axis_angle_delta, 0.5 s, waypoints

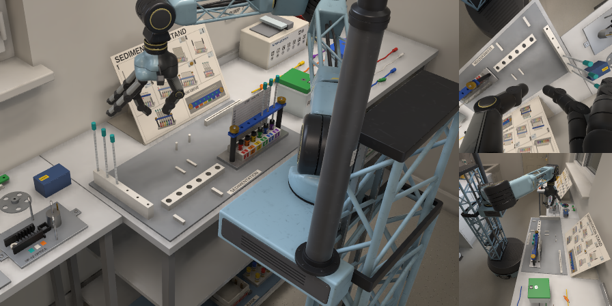R 587 20 1050, 0 1 -100, 64 77 0, 27, tips 0 -26 176, 30 123 159, 0 24 178, -30 121 160. Camera -419 969 1952, 49 -63 -60, -76 -65 6

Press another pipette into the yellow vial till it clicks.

position: 3.6 12.7 -1.3; rotation: -0.02 0.01 1.00 10.0; gripper: 2.7; thumb: 0.0 0.0 0.0; index: 0.0 0.3 -0.3; middle: 0.0 0.0 0.0; ring: 0.0 0.2 -0.2
